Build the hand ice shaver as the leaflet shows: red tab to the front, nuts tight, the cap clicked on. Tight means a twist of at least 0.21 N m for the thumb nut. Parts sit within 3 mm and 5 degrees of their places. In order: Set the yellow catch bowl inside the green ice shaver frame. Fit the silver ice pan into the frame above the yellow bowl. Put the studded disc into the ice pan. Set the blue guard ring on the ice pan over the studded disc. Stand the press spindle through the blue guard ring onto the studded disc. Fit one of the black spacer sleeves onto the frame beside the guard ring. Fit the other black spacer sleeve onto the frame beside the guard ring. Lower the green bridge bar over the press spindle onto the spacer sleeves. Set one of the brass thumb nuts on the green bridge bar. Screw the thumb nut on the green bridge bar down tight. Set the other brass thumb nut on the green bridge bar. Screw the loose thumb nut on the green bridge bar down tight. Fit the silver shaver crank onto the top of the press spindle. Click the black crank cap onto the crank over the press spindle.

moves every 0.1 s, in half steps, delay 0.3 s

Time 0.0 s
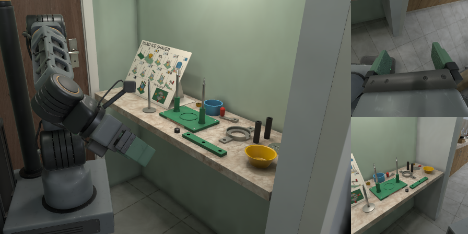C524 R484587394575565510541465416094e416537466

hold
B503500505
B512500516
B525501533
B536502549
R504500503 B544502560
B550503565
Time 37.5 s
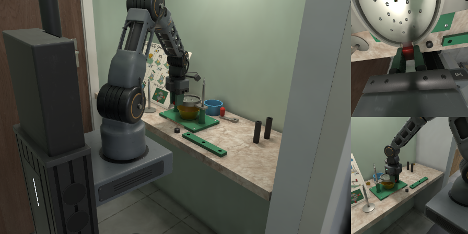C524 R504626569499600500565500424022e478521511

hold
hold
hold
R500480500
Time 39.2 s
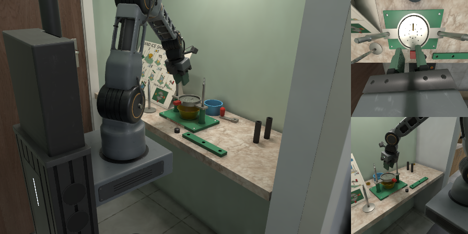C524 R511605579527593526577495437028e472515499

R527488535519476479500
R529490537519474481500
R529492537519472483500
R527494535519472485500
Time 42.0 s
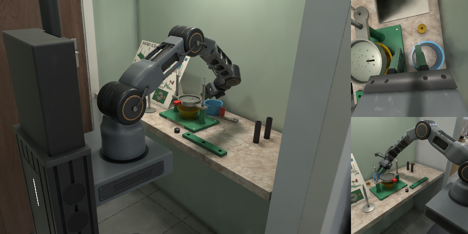C524 R538629600451568554576502565028e511550522

R498514500
R498526500
R498534500
R498534498
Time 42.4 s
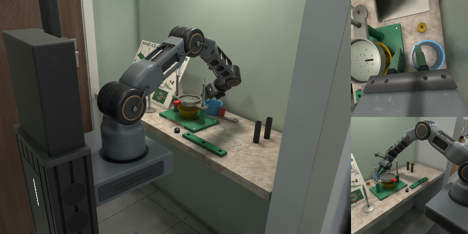C524 R538629600452569554576502566028e511551522

R500528498
R500520500
R500510500
R500504500
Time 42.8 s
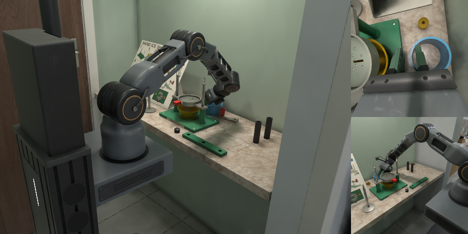C524 R537637600451569554575502566028e512554523

hold
R500500500502500500472
hold
R500500500500500500500
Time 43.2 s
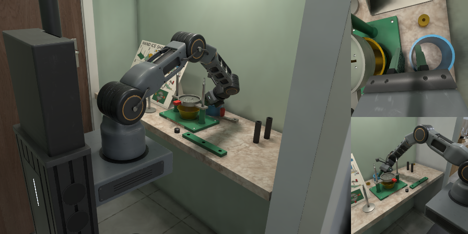C524 R537639600452569554576502565028e513555524

hold
hold
hold
hold
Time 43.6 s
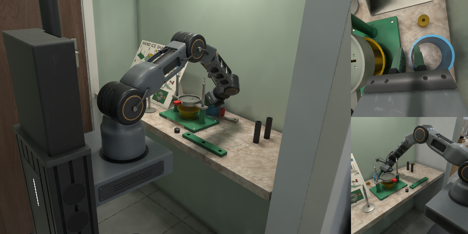C524 R537639600452568555576501565017e513555524

hold
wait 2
R495484503
R489468508500504500500
R482448513500512500500
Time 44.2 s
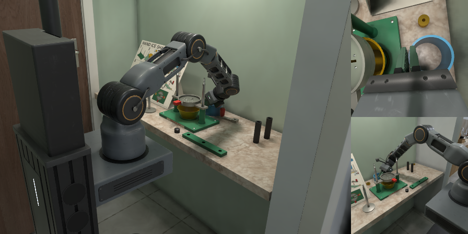C524 R537639600451568554576502565007e513555524

R477438515500520500500
R474428514500526500500
R468424511500532500500
R465424503500534500500
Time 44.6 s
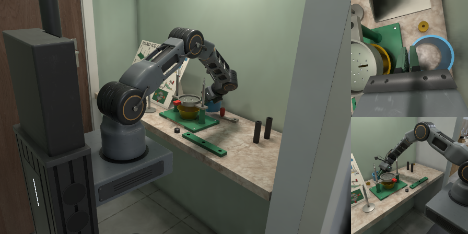C524 R535633601454568556578502562007e510550523

R462430494500534500500
R456438481500534502500
R450450468500534502500
R446468455500534500500
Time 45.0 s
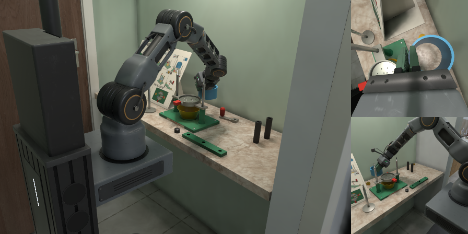C524 R529619604466569564589502546007e499535518

R447486447500532500500
R449502448500526500500
R455512451500520500500
R468516461500512500500
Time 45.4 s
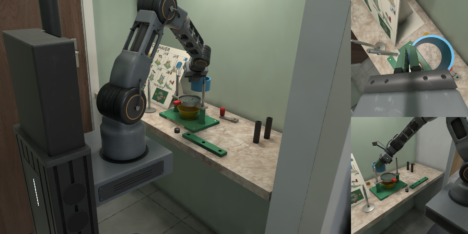C524 R518606597486569571598502518007e486521507

R478512472
R490508486498502500500
R496502497
hold
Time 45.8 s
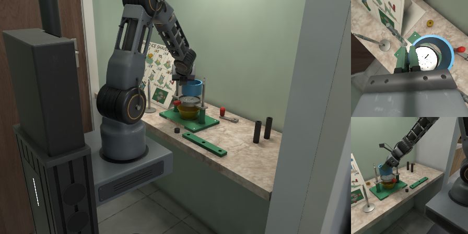C524 R509608586497568573600502502007e477516498

hold
R500510500500500502500
R500520502501500504500
R502522502
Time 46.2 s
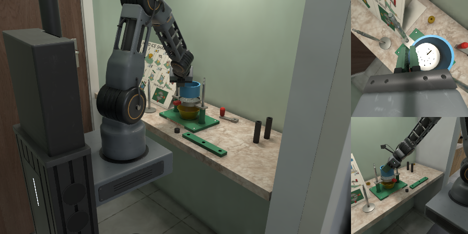C524 R507609585498569572600501501007e476515497

R502520500500500500500
R500516498
R500514500500500500516
hold
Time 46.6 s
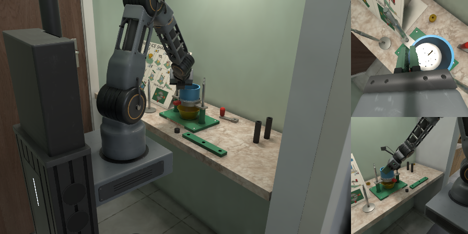C524 R507612585497568573600503501007e478516500

R500502500
hold
hold
hold
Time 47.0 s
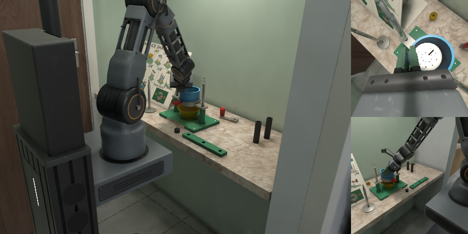C524 R507615585497568573600503501007e479517501

hold
hold
R500482500
R498462500
R494444497
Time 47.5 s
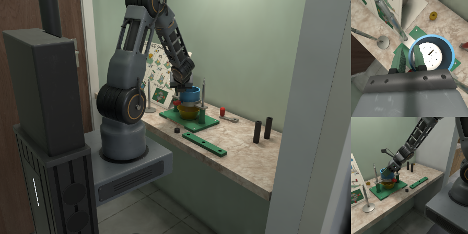C524 R507615585497569573600503501023e479517501

R489436494500498500500
R481444493498494500500
R471460493498492500527
R449472502498486500500
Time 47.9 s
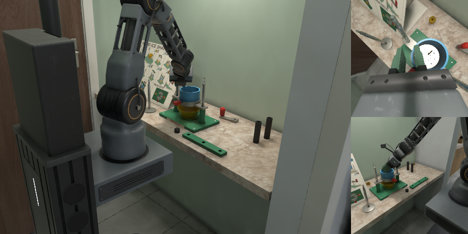C524 R507606585497569573600503501023e476515497

R427480511498478500500
R415492529498472498500
R409506549498470498500
R415516566498470500500
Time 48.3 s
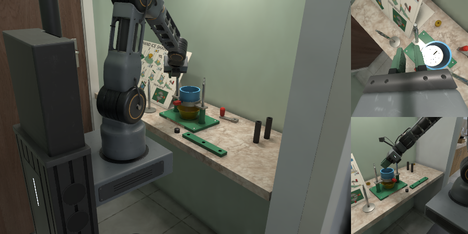C524 R500598584492570571600503508023e471512489

R426522574498470500500
R440522572498474500500
R453520566500480500500
R468516552500488500500
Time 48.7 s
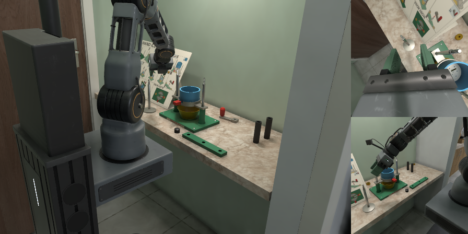C524 R479599595477571566595502531050e469513495

R480512535500494500500
R491504519
hold
R500500500
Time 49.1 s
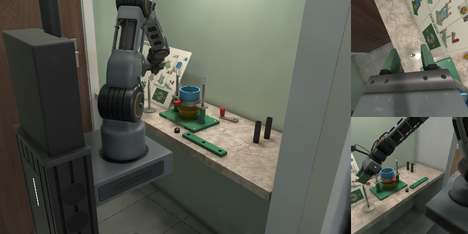C524 R470603608469572562590502543050e470518508

hold
R500502500
R502512500
R502526498500500498500
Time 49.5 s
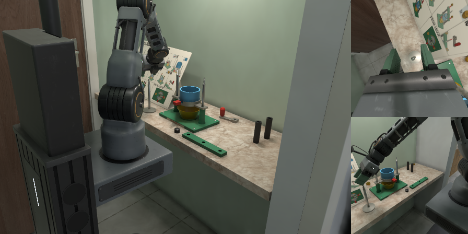C524 R469604609468572562590502544050e470520510

R502540498
R500548500
R502552500
R500552500
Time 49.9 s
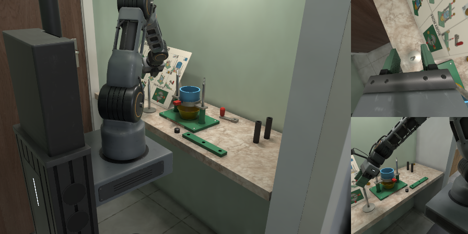C524 R469607609469572562590501544050e470520512

R500544500
R500536500
R500528498
R500520498
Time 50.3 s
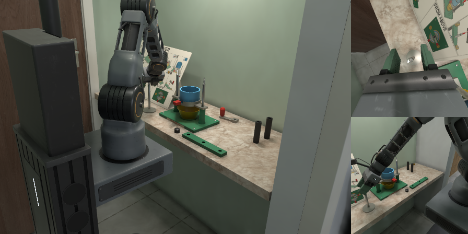C524 R469619609469572562590501544050e472524517

R500510500
hold
hold
R500500500500500500460
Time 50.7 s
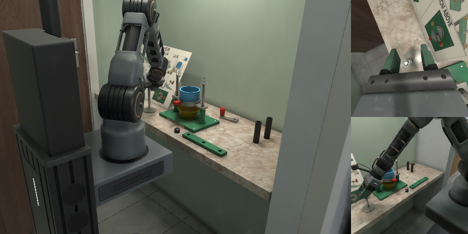C524 R469624609469572562590501544050e472526521

R502500500500500500460
R502500500500500500460
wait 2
R500498500500500500460
R500498500500500500465
hold
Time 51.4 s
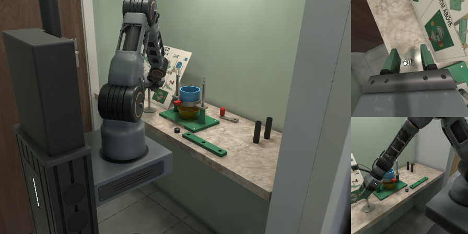C524 R470624609469572562590501544044e473527521

hold
hold
hold
R500500500
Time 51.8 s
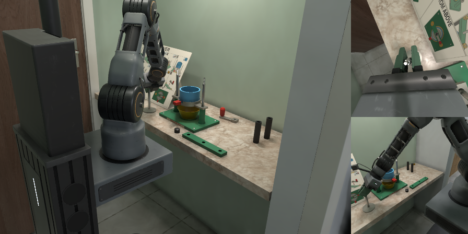C524 R469624609469572562590501544012e472527521

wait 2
R503484492
R509462483500498500500
R516436472502492500500
R522420465502486500500
R530412460500478500500
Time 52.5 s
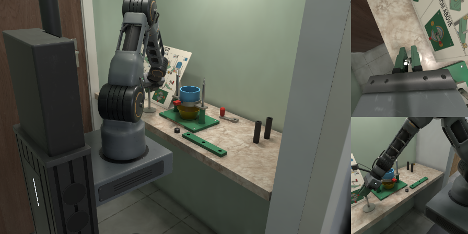C524 R469624609469572562590501544012e472526520

R537408455500474500500
R546410452500472500500
R554414452500472500500
R564422453500472500500
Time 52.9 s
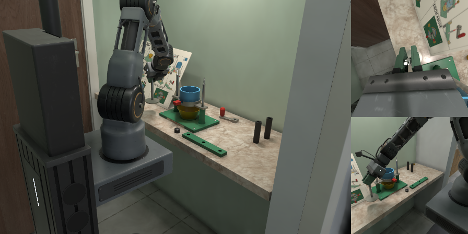C524 R474607601463572559585501552012e473519509

R572430454500472500500
R584442456500472500500
R591458461500474500500
R593482474502478500500
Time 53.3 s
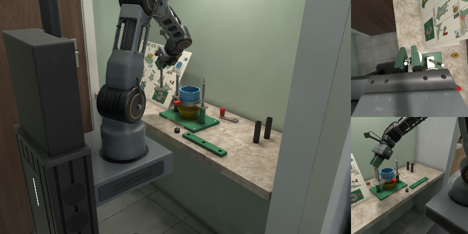C524 R484591592453572552575501567012e475515499

R585504485502482500500
R565516496500490500500
R542518502
R518510503
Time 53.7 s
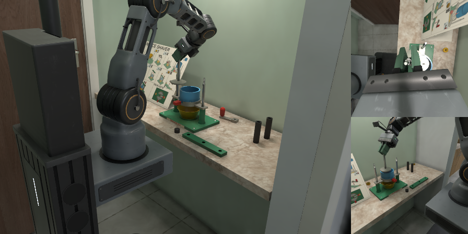C524 R505580583443571541559501581012e483518500

R506504501
R500500500
hold
R500500500
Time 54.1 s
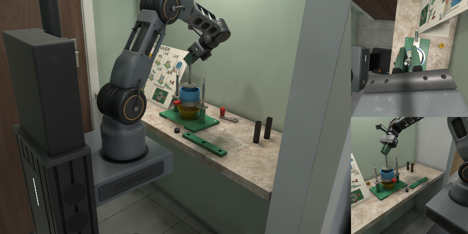C524 R515583583441571538555501583012e490522505

R500514500500498500500
R500532500500498498500
R500546500
R500550500
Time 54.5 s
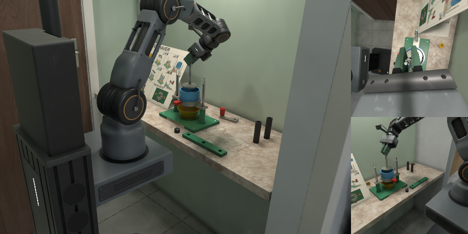C524 R515584583441571538555501583012e490522505

R500546500
R500536500
R500526500
R500520498500500500516
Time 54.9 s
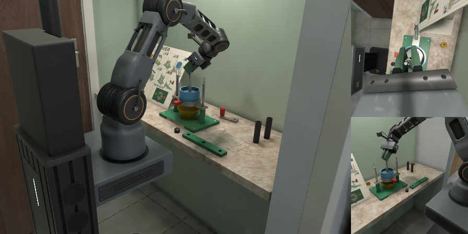C524 R515594583441572538555500584012e492524507

hold
R500502500
hold
hold
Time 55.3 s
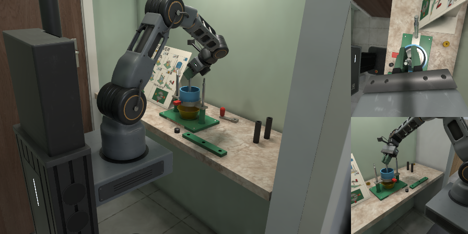C524 R514599583441572538555500584012e493525508

hold
hold
hold
R516494490
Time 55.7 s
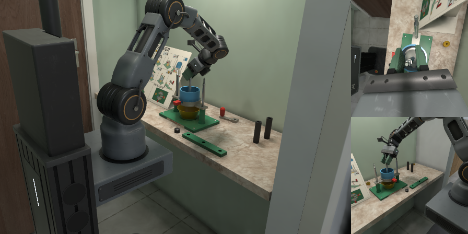C524 R514599583441572538555500584028e493525508

R532486479
R548476467
R554466464500502500500
R549462469500506500500
R542462474500510500526
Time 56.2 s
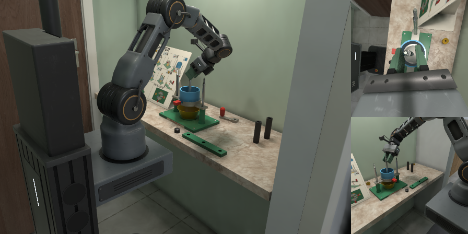C524 R519597580441572538555500584028e494525507

R542462476500520500500
R546464475500528500500
R549474473500534500500
R549484471500536500500
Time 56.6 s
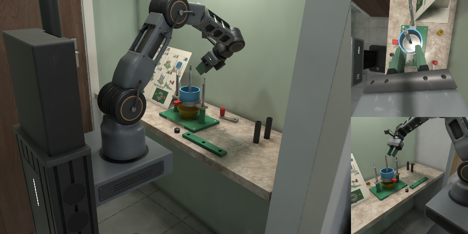C524 R529589574444572542560500580028e496525503

R547492469500536500500
R547498469500536500500
R547508469500538500500
R547514469500538500500
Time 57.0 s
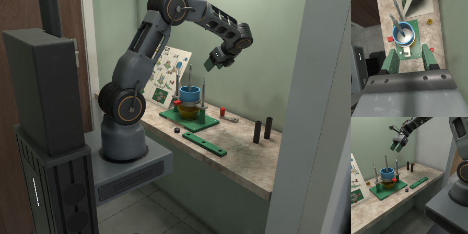C524 R540584568456572554578500562054e496522497

R544522466500536500500
R541526468500536500500
R541528468500538500500
R539530468500538500500
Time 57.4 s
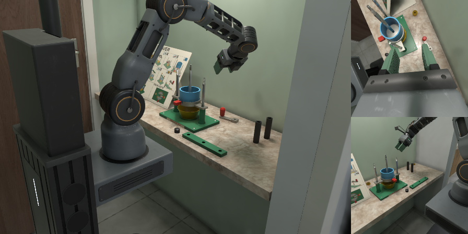C524 R550586562473572564592501538054e495520492

R537534469500536500500
R537536469500536500500
R535536469500538500500
R535538469500538500500
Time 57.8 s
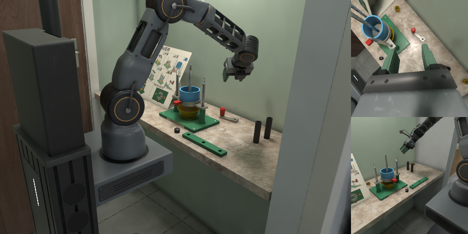C524 R559593555492571569599501511054e494519489

R533538469500536500500
R533540469500536500500
R531538468500538500500
R531538468498538500500
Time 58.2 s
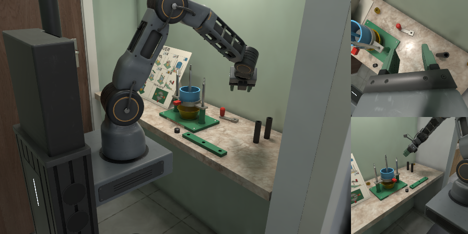C524 R566600549509571570599501487054e495519488

R532540466498536500500
R532544462500536500500
R535546459500532500500
R537544457500526500500
